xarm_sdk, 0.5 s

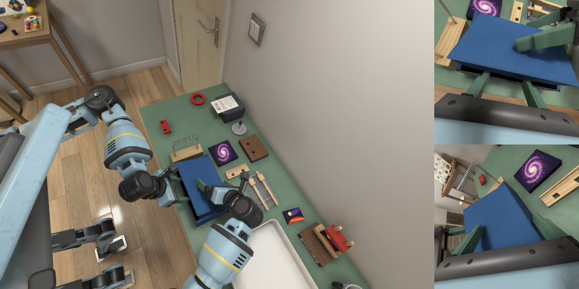R 653 -34 91, -13 78 -61, 84 -24 -49, 108. L 540 -8 86, 56 0 -83, 0 -100 0, 70. Base. Camera 507 -267 814, 27 45 -85, 90 -43 6
right.set_servo_cartesian([653.4, -33.8, 91.3, -141.4, -38.4, 47.4])
right.set_gripper_position(838)
left.set_servo_cartesian([539.8, -8.1, 85.9, -179.9, -33.9, 0.1])
left.set_gripper_position(541)
base.move(0.0, 0.0, 0.0)

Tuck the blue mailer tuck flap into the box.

right.set_servo_cartesian([650.4, -36.6, 87.2, -144.5, -41.1, 52.7])
right.set_gripper_position(836)
left.set_servo_cartesian([538.6, -8.2, 84.1, -180.1, -29.6, 0.1])
base.move(0.0, -0.1, 0.0)
